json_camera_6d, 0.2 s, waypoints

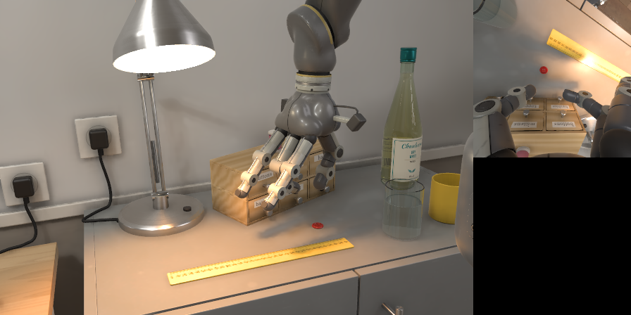R 123 54 830, -3 95 30, -75 17 -63, 48, tips 0 -42 168, 30 123 159, 0 29 160, -30 124 157. Camera 392, -4 -95 -31
{"arm": {"position": [0.123, 0.054, 0.830], "rotation": [0.656, 0.243, -0.715, -0.754, 0.172, -0.634], "gripper": 0.048, "thumb": [0.000, -0.042, 0.168], "index": [0.030, 0.123, 0.159], "middle": [0.000, 0.029, 0.160], "ring": [-0.030, 0.124, 0.157]}}

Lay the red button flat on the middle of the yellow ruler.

{"arm": {"position": [0.147, 0.086, 0.841], "rotation": [0.477, 0.256, -0.841, -0.879, 0.136, -0.457], "gripper": 0.034, "thumb": [0.000, -0.033, 0.160], "index": [0.030, 0.124, 0.157], "middle": [0.000, 0.027, 0.160], "ring": [-0.030, 0.124, 0.156]}}
